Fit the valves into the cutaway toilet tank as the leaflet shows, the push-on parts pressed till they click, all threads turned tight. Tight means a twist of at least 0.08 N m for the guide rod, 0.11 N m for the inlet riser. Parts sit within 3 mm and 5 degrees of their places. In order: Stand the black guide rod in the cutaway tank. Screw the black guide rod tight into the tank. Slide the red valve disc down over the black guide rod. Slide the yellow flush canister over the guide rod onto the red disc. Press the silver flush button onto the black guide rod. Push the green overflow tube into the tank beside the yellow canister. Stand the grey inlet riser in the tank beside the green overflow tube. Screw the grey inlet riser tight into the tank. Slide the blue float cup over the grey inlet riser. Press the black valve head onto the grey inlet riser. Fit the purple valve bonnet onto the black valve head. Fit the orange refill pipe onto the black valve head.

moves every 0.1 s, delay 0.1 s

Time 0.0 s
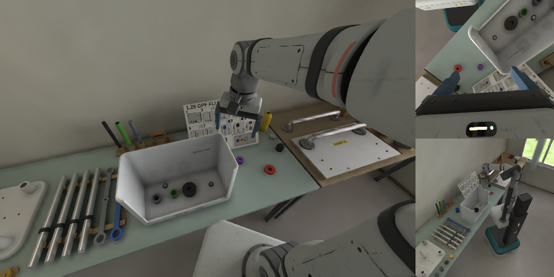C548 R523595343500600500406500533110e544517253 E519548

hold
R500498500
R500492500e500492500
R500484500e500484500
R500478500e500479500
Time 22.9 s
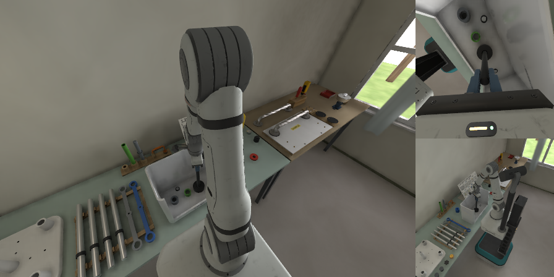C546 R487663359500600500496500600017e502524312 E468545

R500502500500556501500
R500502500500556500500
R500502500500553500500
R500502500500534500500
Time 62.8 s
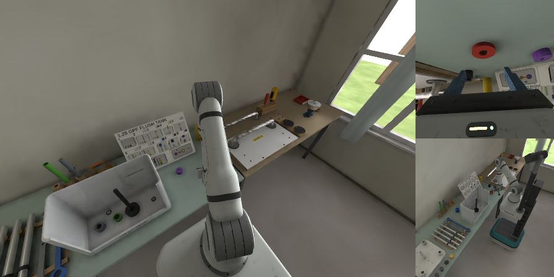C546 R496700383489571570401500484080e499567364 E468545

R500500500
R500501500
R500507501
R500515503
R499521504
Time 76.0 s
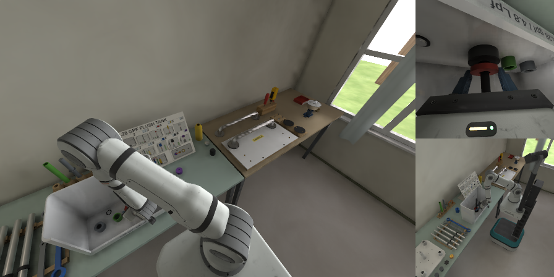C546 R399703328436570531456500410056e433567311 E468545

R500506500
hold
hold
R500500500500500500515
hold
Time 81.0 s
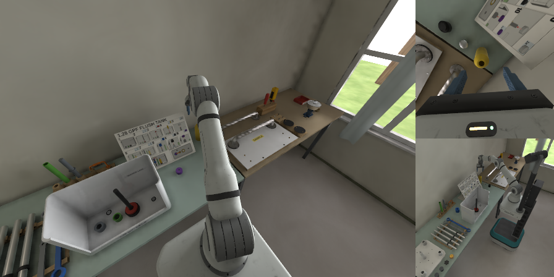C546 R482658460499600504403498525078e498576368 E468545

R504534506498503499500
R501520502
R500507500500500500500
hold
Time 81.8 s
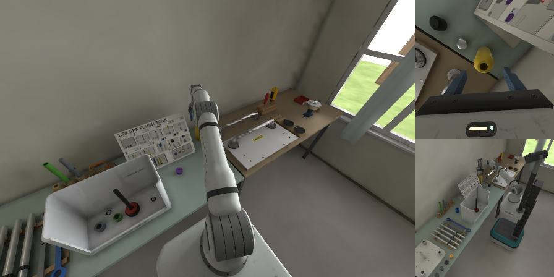C546 R484673464500600500404500529078e498592374 E468545

R500514499
R500517499
R501519499
R501520500
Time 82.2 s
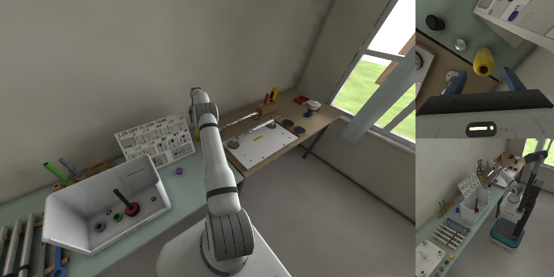C546 R484679464500600500404500529078e498595375 E468545

R501519500
R500515500
R500511499
hold
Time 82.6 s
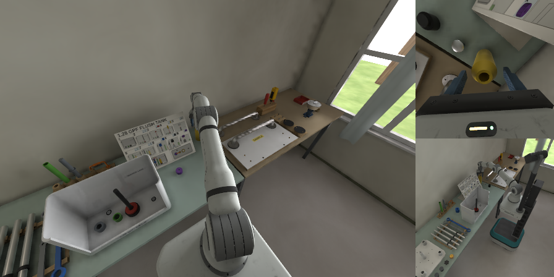C546 R485686464500600500404500529078e498598376 E468545

hold
hold
R500499500500500500472
hold
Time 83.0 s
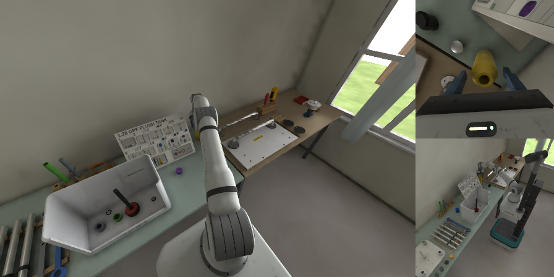C546 R485688463500600500404500529078e498599376 E468545

hold
hold
hold
hold
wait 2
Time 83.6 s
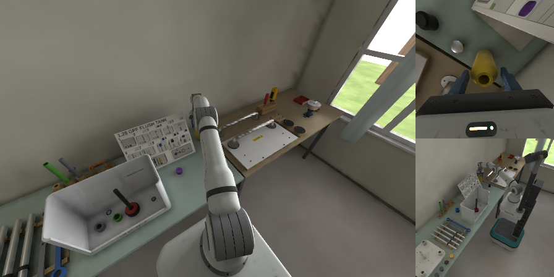C546 R485688463500600500404500529058e498599376 E468545

hold
hold
R501500500500500500494
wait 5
R500491500
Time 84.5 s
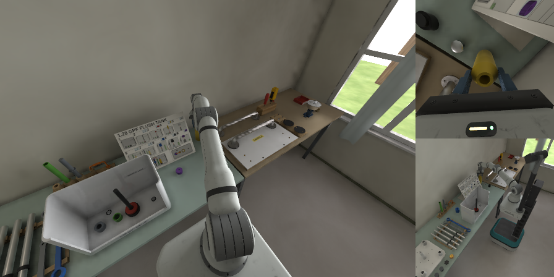C546 R485688464500600500404500529055e498599376 E468545

R500479499
R500463499500498500500
R499453499500497500500
R498447498500496500500
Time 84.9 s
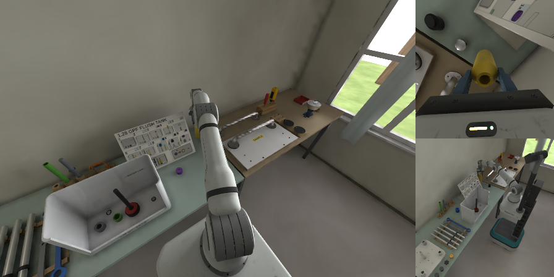C546 R485677463500600500404500527055e498594375 E468545

R497445495500496500500
R496445491500495500500
R494446488500495500500
R491448485500494500500
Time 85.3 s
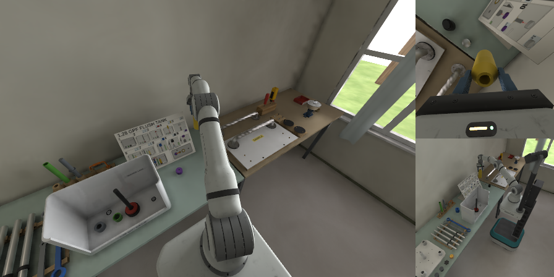C546 R483654461500600500402500521055e498581370 E468545

R489450481500493500500
R487453477500492500500
R484456472499492500500
R481460468499491500500
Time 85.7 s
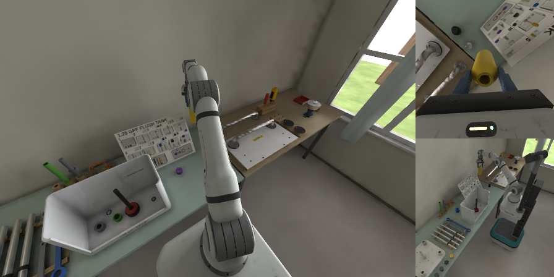C546 R478633453500600501401500511055e496566362 E468545

R479464465500491500500
R477469461500490500500
R475473459500490500500
R474479457499489500500
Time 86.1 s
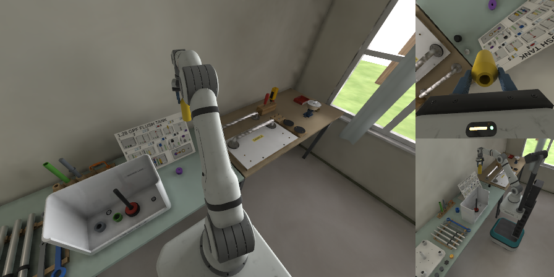C546 R468619437500600501400500497055e494550349 E468545

R474483455499489500500
R473487454500488500500
R472490454500488500500
R472493454499488500500
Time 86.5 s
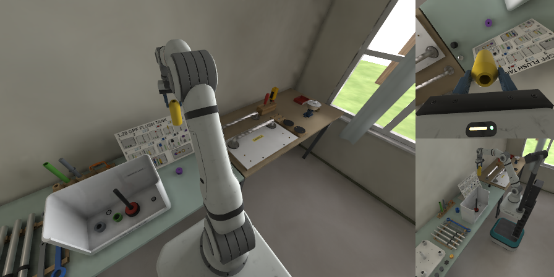C546 R456612419500600501402500480055e491538334 E468545

R472495454499488500500
R472496453500487500500
R472496453500487500500
R472496453499486500500
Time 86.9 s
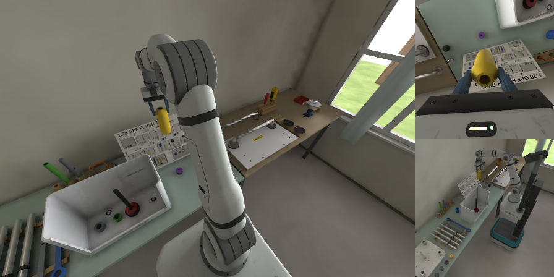C546 R444610399500600501408501462055e489530321 E468545

R472497454499486500500
R472497454499486501500
R473496453500485501500
R473496453500485500500
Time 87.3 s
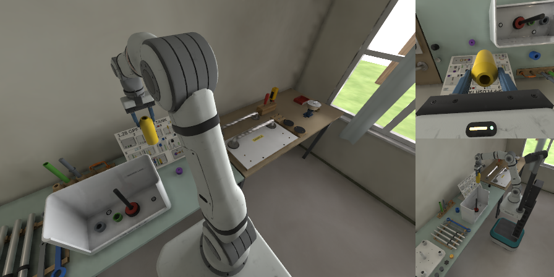C546 R430608377500600500419500441055e489525307 E468545

R472496454500485500500
R471496454499484500500
R472497454499484500500
R472499454499484500500
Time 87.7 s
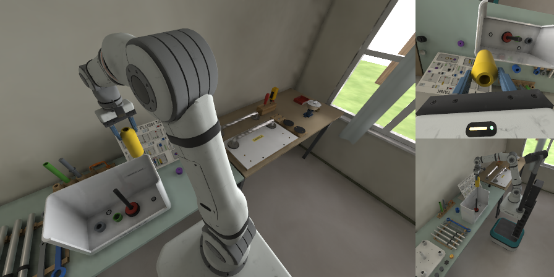C546 R419607359501600500433500426055e488524301 E468545

R473504455500484500500
R477517462500486501500
R483529472499488501500
R490531485499492500500
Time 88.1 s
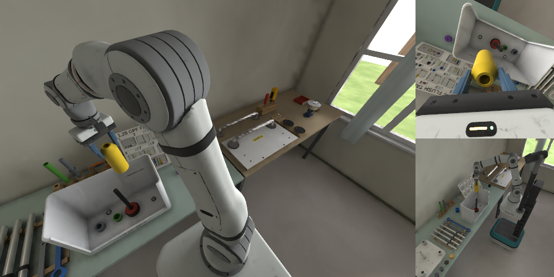C546 R407614341500600500452500412055e483524296 E468545

R496525494500496500500
R500513498
R501504500
hold
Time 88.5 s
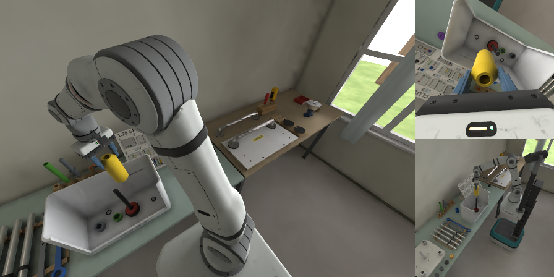C546 R406620339500600500456500410055e481525296 E468545

hold
R497501492
R493503483
R490506475
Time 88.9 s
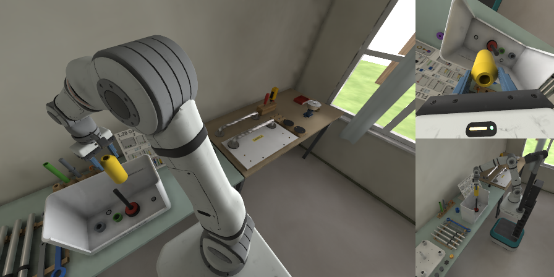C546 R405621336500600500456500410055e481525295 E468545

R489509473
R492512480
R496514490
R499514498
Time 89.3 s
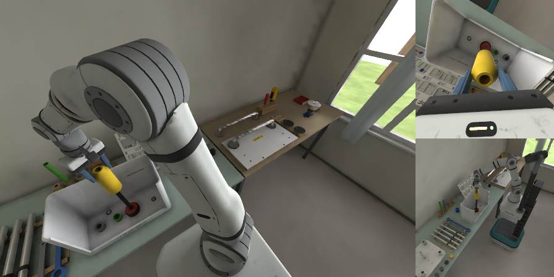C546 R401626328500600500456500410055e478525294 E468545

R500514500
R500517500
R500522500
R500531500
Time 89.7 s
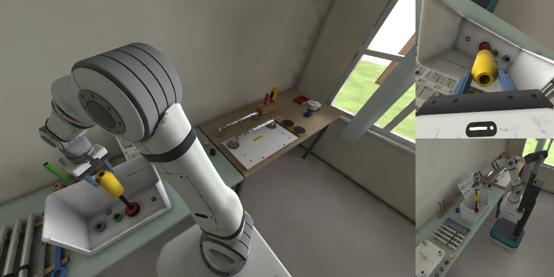C546 R401633328500600500456500410055e476526295 E468545

R500539500
R500542500
R500542500
R500542500
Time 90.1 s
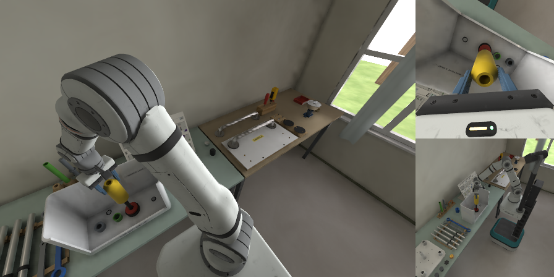C546 R401651328500600500456500410055e466532299 E468545

R500541500
R500540500
R500537500
R500528500
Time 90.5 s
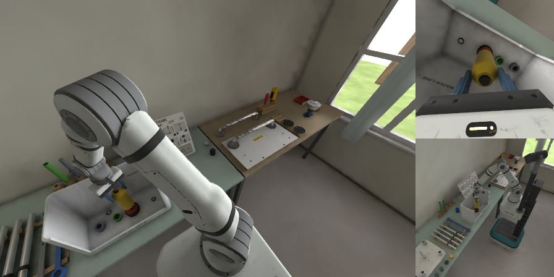C546 R401669328500600500456500410055e457539303 E468545

R500519500
R501513500
R501510500
R500505500
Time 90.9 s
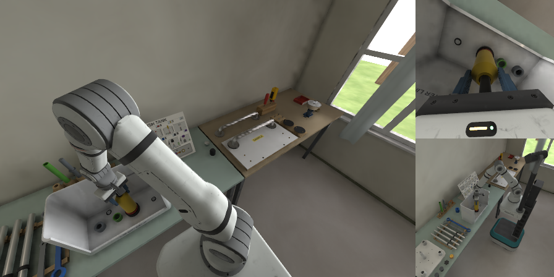C546 R401675328500600500456500410055e454542304 E468545

hold
hold
R500500500500500500514
hold
hold
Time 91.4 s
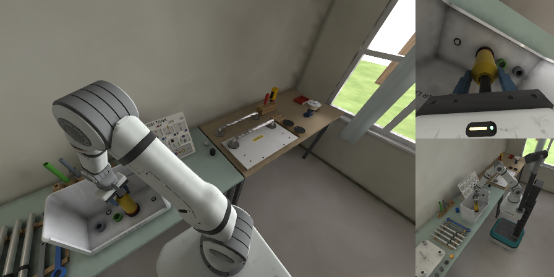C546 R401676328500600500456500410061e453542305 E468545

hold
R500498500
R500489500
R500479499
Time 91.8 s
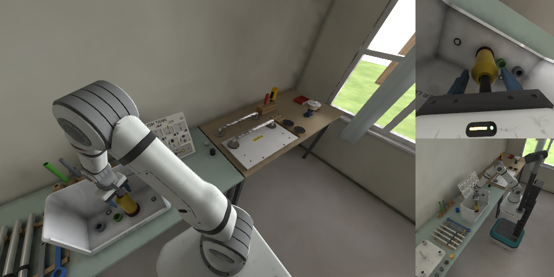C546 R401676328500600500456500410069e453542305 E468545

R501467499
R501458500500500500491
R500453500
R501451501
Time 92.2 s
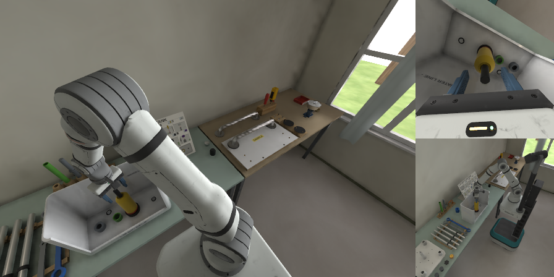C546 R401658328500600500456500410067e463534300 E468545

R504449504500501500500
R509449510500503500500
R517457521500506500500
R525468532500509499500
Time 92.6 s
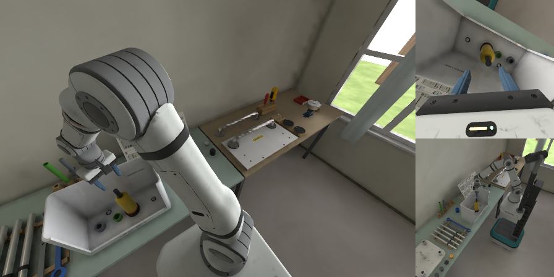C546 R405637332499600500452500412060e475527297 E468545

R531484539499511499500
R534497543500513500500
R535506544500513500500
R535509544500513500500
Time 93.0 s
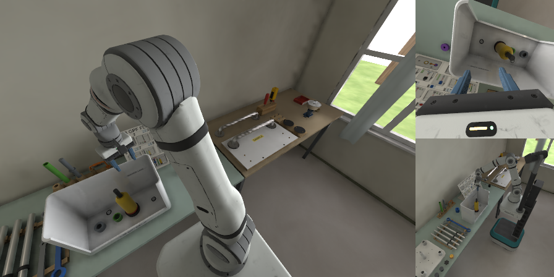C546 R418633347500600500438499421060e482525300 E468545

R535511544500513499500
R535511543501514499500
R535511543501514500500
R535510544501513500500
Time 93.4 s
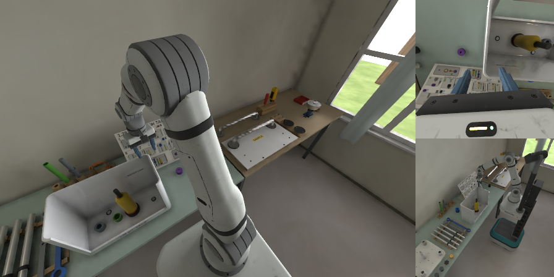C546 R435639368499600499422499437060e486527310 E468545

R535510544500512499500
R534510544500512499500
R534511544501512500500
R535510544501512500500
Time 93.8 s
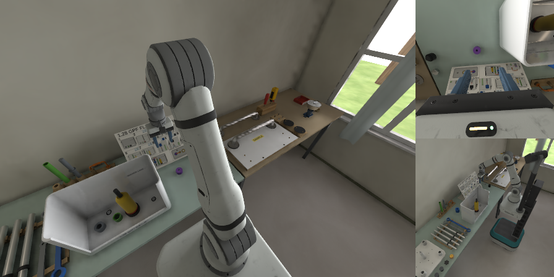C546 R448642384500600499413499450060e488529318 E468545

R535510544501511500500
R535510544501511499500
R534510543500510499500
R534510543500510500500
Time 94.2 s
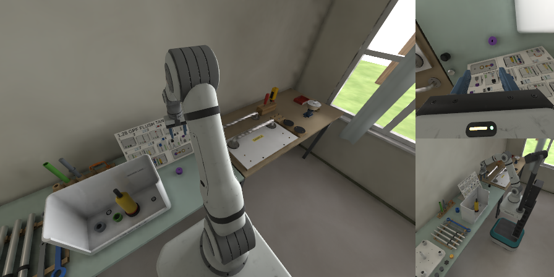C546 R463647403500600500406500465060e492534329 E468545

R534512544501510500500
R535514544501509500500
R534517542500508500500
R532522540500507500500
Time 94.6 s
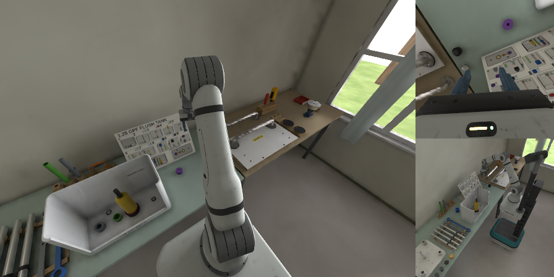C546 R479652421499600499402499478060e497543342 E468545

R530528538501507499500
R528533536501506499500
R525539532501505500500
R521544527501504500500
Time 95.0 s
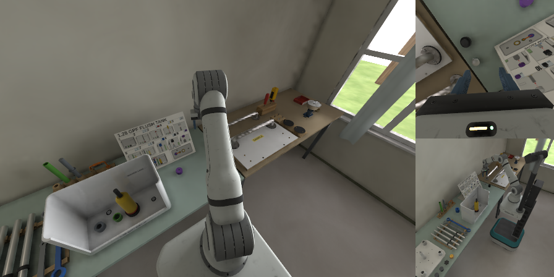C546 R492665437500600499401500488060e502556356 E468545

R516549521501503500500
R512552517500502500500
R509553512500501500500
R506551508
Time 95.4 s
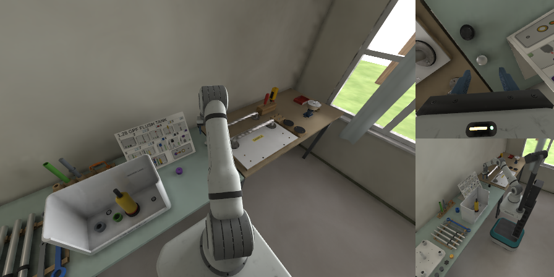C546 R499689446500600499400500492060e505577369 E468545

R503541503
R501529501
R500514500
R500504501
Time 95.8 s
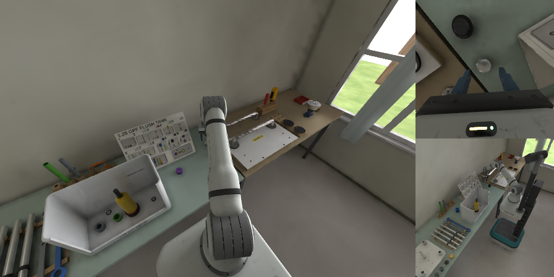C546 R500703447500600500400500492060e505586373 E468545

hold
hold
R501506499
R501514499
R501520499
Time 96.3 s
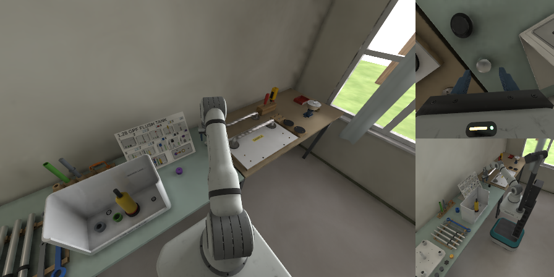C546 R500704447500600500400500492060e505587374 E468545

R501520499
R501519499
R501516499
R500510499
